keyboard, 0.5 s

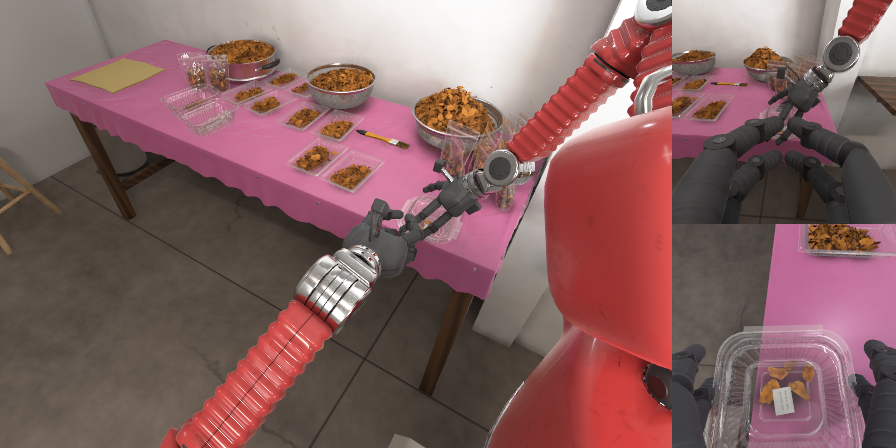R 203 617 682, -56 78 30, 47 0 88, 126, tips 18 -80 144, 18 81 143, -18 72 145, -18 -72 145. L 110 458 473, 48 31 82, 86 -1 -51, 2, tips 18 10 147, 18 -8 147, -18 -9 147, -18 9 147. Camera 1414, 0 69 72, 100 0 0

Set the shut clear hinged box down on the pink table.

R> d51 r19 w3 q6 L> z124 thumb 0 53 -4 index 0 -54 -4 middle 0 -53 -4 ring 0 53 -4
